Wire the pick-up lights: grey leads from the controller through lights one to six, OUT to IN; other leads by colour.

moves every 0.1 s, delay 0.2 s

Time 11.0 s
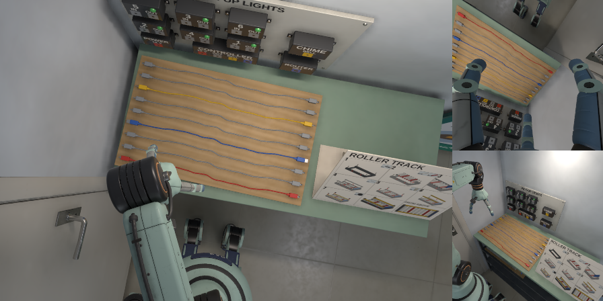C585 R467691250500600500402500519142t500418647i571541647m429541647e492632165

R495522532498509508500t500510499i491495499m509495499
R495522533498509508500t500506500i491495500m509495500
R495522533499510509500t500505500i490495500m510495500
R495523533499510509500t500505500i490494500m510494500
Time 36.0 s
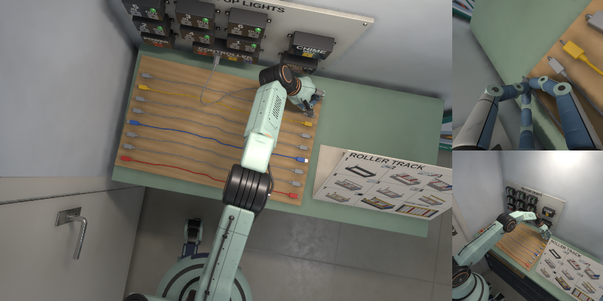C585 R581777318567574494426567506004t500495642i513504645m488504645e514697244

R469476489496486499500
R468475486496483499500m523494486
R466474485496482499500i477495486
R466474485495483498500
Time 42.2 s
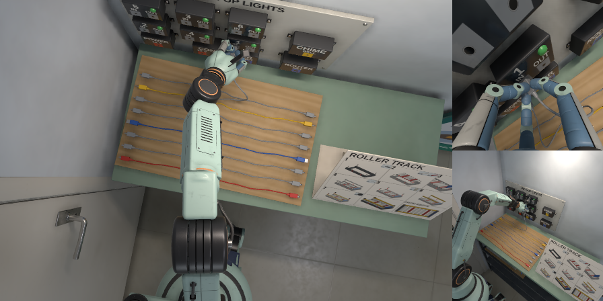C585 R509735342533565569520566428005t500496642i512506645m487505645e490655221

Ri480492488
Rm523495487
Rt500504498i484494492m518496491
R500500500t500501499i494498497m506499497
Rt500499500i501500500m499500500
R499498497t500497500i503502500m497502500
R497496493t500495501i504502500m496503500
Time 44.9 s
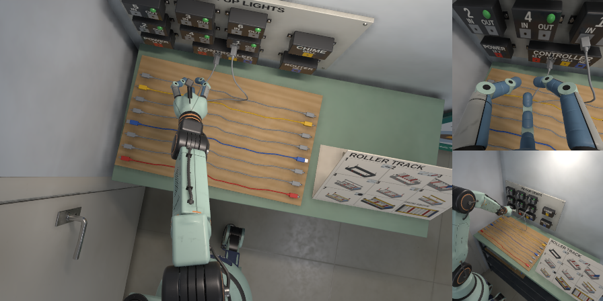C585 R478737318496562579587541472025t500479646i518510646m482510646e488642202

R485506503503483493500
R485507503502482493500
R486507504503482492500
R487507505504483492500
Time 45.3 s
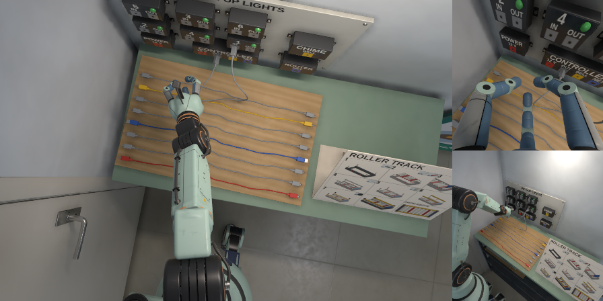C585 R471740319482561577595532497025t500479646i518510646m482510646e488643205

R488507507504483493500
R488507508503482493500
R489508509504482493500
R489507510505483493500
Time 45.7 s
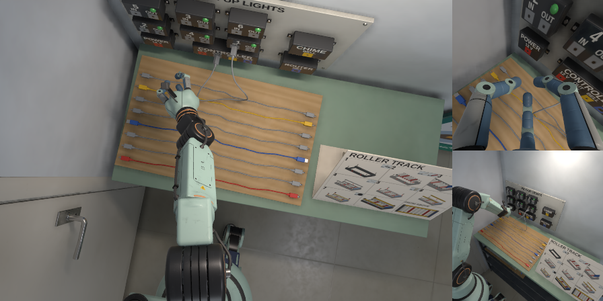C585 R465743321469560574595520523025t500479646i518510646m482510646e489646209

R489508512505483493500
R489508514505482494500
R488509515505482495500
R488509515505483494500
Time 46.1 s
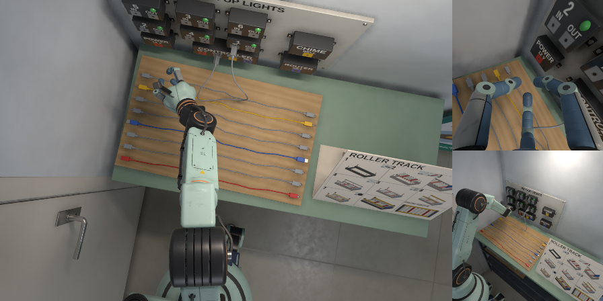C585 R460746325458559569588510546025t500479646i518510646m482510646e489651216

R488510514506483494500
R488510514506483495500
R489511513506483495500
R490512512507483495500
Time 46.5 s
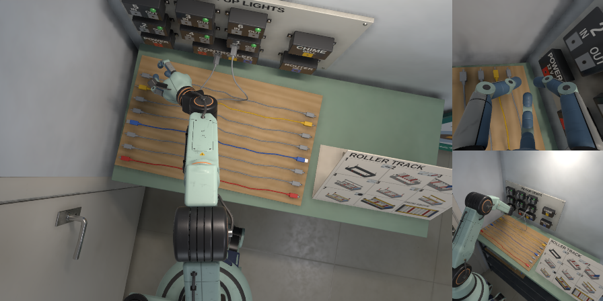C585 R454750331446558560573498568025t500479646i518510646m482510646e490659225

R491513510507483496500
R492515508507483496500
R493517507507483496500
R494518506507483497500
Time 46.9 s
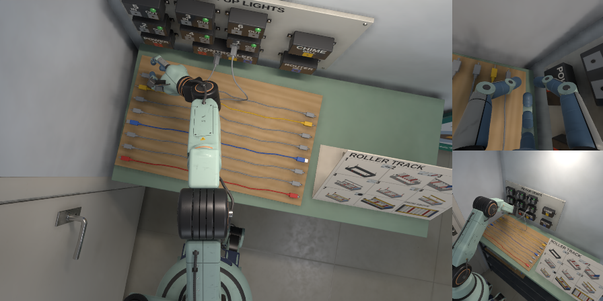C585 R449756336434557549550485585025t500479646i518510646m482510646e491668233

R494519505508483497500
R495521503508483497500
R495521502507483497500
R496520502507483498500
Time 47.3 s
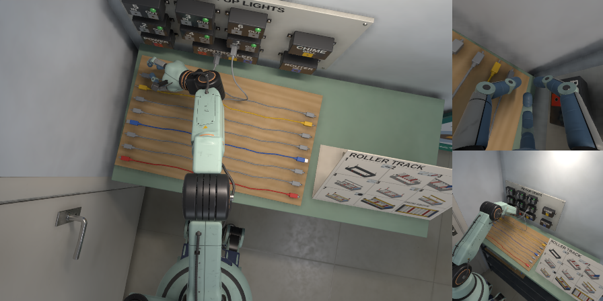C585 R446763338427556539529474592025t500479646i518510646m482510646e492680241

R496519502507484498500
R497517502507487499500
R497513501505490499500
R498510501503492499500
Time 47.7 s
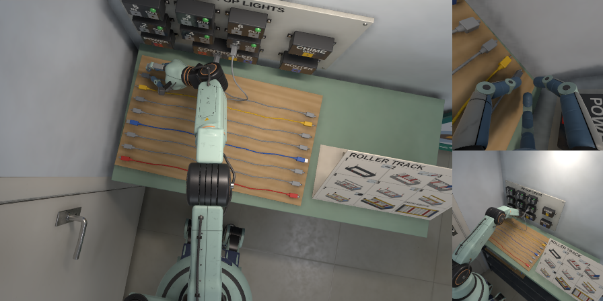C585 R444773338420555524501462593025t500479646i518510646m482510646e492694247

R499505501502495500500
hold
hold
R492504500
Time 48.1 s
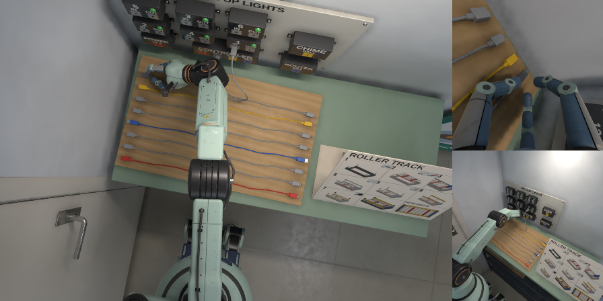C585 R443777338418555518492458590025t500479646i518510646m482510646e493702249

R484508501
R483511501
R486511501
R491510501
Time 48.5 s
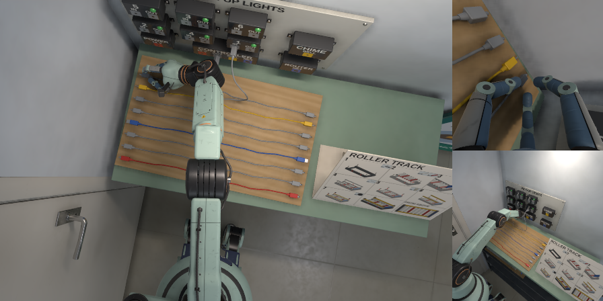C585 R439779338418555518492458591025t500479646i518510646m482510646e491704250

R496508501
R499504500
hold
R500501500
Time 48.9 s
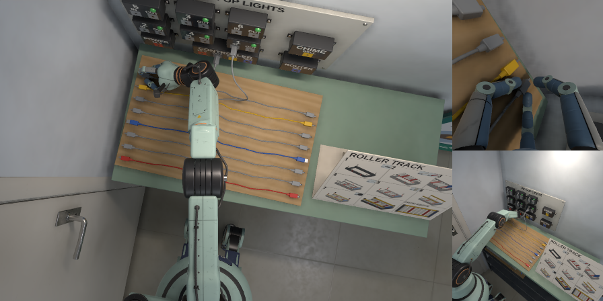C585 R436783339418554518492458590024t500479646i518510646m482510646e489707251

hold
Rt500498501
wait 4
Rt500497501
hold
hold
hold
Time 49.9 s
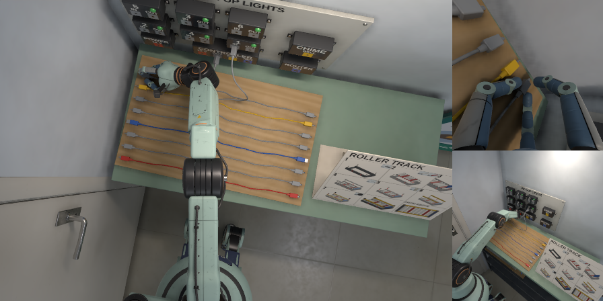C585 R436783339418554518492458591024t500480646i518510646m482510646e489707251

Rt500497501
Rt500497501
Rt500503501i496498500m504498500
Rt500504500
Rt500504500m504498500
Rt500505500i496498500m504498500
Rt500501500i499500500m501499500
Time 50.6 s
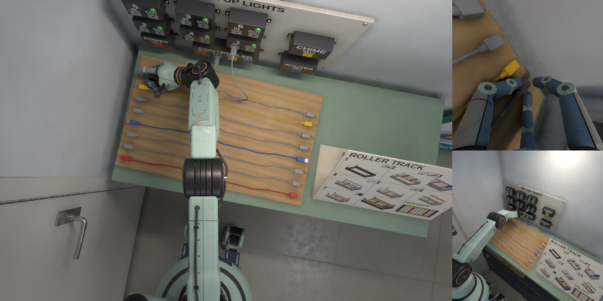C585 R436783339418555518492458591020t500482647i516509646m484509647e489707251

Rt500506497i492496496m508495495
Rt500512493i485492491m516490490
Rt500516491i481489487m520487486
R501497500i487492491m517486488
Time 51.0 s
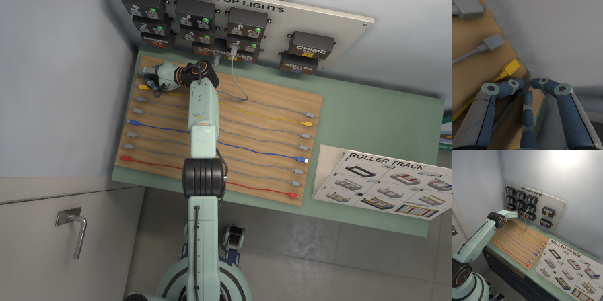C585 R436783339418555518492458591014t500484647i512507646m487509647e489707251

R503492499t500515492i492495494m516485488
R507486496500501500500t500510495i499500500m510488493
R511480491500502500500m509487493
R514478483498505501500
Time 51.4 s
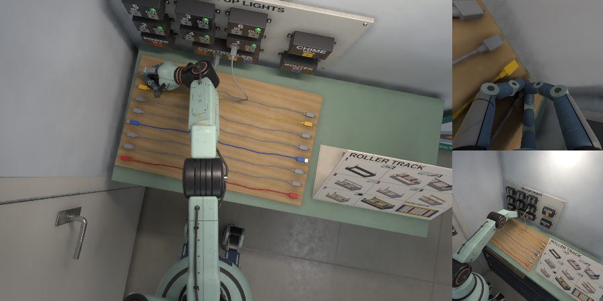C585 R437781338418555518492458591004t500486645i503502640m490509645e489706250

R515480475495510503500m509486493
R515482467494515504500t500512495i497499499m510485492
R516483461493517504500
R517484458493517504500t500512494i498499499
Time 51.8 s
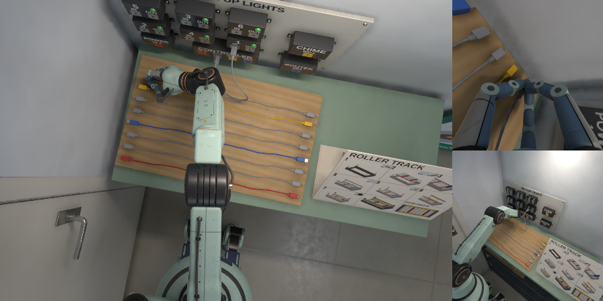C585 R442773332419553524501461592005t500486645i503502641m490509645e492689245

R516485458493516505500t500514493i496498498m512484490
R516484459493516506500t500515491i494497496m514482488
R517482460494517506500t500516491m515481487
R517480465494517506500
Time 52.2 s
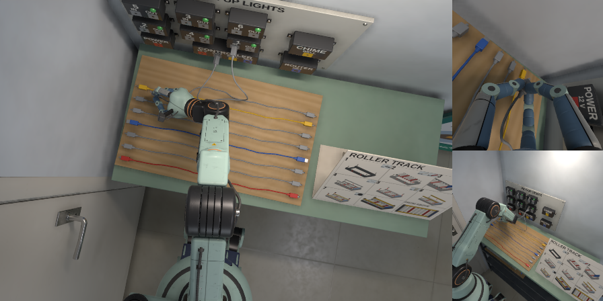C585 R449765315423551540528470591004t500486646i503502641m489509645e494668232

R516479472494516506500m515481487
R515478480495516507500
R514477488496517507500
R513476497496517507500
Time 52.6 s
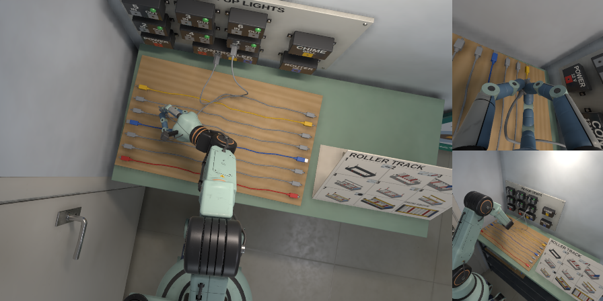C585 R457756301431548555553482583004t500486646i502501640m489508645e496653218

R513474504496517507500
R513471512497517507500i496498498m515480487
R513468519497517508500
R513470524498517508500
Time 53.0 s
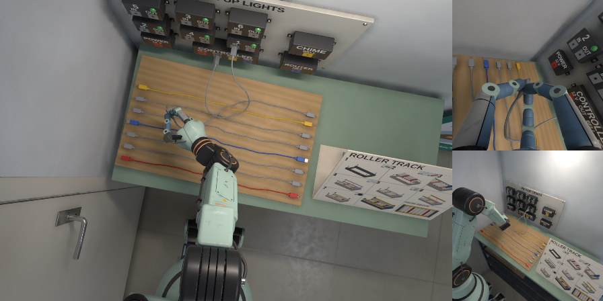C585 R463747299441545567572492569004t500486646i502501640m489508645e495645207

R513475528498517508500
R511484532498517508500i497499498m514480486
R509493536499517507500
R508501540500518507500
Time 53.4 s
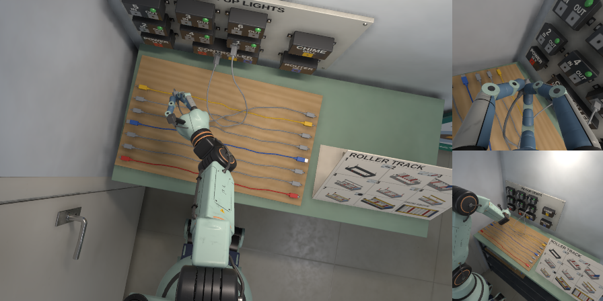C585 R469734308455542578587504549004t500486646i501501640m488508646e493642201

R507507542500518508500i498500499m514479487
R507509540500517508500
R506508536500515506500
R505507530501512505500
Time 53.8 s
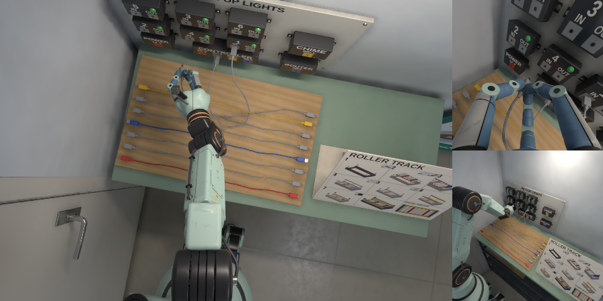C585 R474732327474539588596517521004t500486646i501501640m488508645e491646209

R503506523501509504500
R502504515501506502500t499516491i499500500
R501501506501503501500
hold
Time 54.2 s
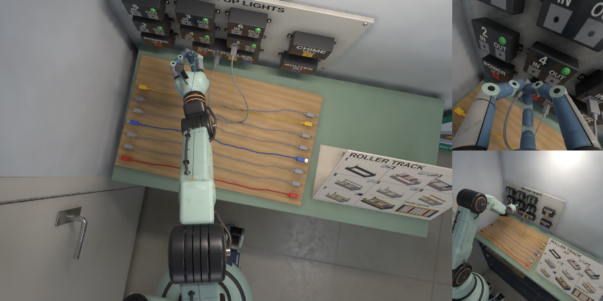C585 R476734339486538592597524505004t500486646i501501640m488507646e489653218

R500500500
hold
hold
R501499503499499500500
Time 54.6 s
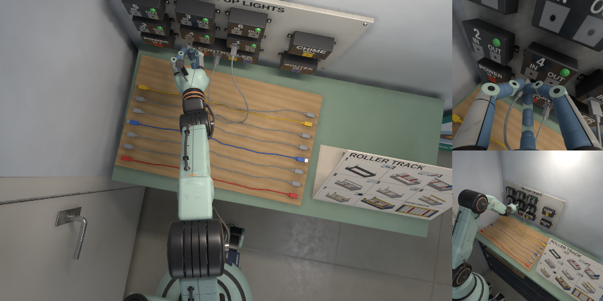C585 R477735342489537592597526501004t500486646i501501641m488507646e488654219

R501499505499498500500t499517490i500501500
R501499506499498500500
R501499506499498500500
R501500505
